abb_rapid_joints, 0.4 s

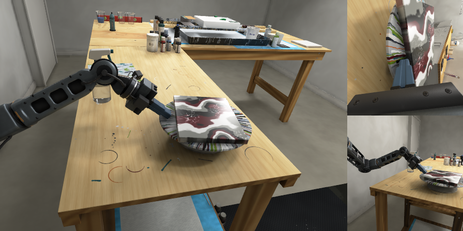R joints -22 49 77 114 -74 -63 112, 669 -422 944, -16 -81 -57, -11 -56 82, 0. Torso joints 320. Camera 96 -259 1315, 80 -26 -53, -25 -96 9
MoveAbsJ [-21.7,49.5,77.1,113.8,-74.4,-63.0,111.9], vmax, fine, tool0;
g_MoveTo 0.0;
Set_torso [320.2];

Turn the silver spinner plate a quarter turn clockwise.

MoveAbsJ [-22.5,49.4,77.2,114.1,-74.8,-63.3,112.4], vmax, fine, tool0;
g_MoveTo 0.1;
